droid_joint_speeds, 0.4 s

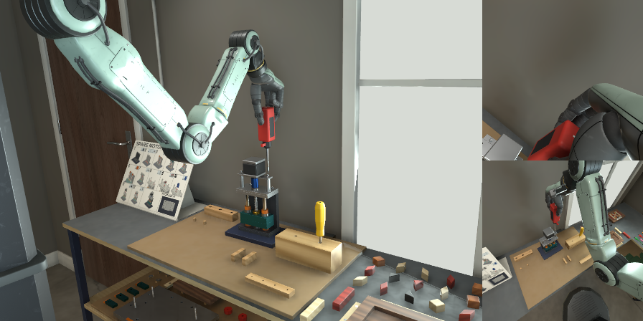R joints -8 35 104 1 -103 -3, 709 107 433, -1 -2 -100, 98 18 -1, 36, tips 20 28 149, 30 83 150, 8 83 150, -14 51 67. Torso joints 825. Base. Camera -233 -786 641, 66 71 -26, 72 -69 -6

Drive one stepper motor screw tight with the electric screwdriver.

[0.00, -0.03, 0.02, 0.00, 0.01, 0.00, 0.81, 0.000, 0.000, 0.000, 0.000, 0.000, 0.000, 0.000, 0.000, 0.000, 0.000, 0.000, 0.000, 0.000, 0.000, 0.000, 0.000]
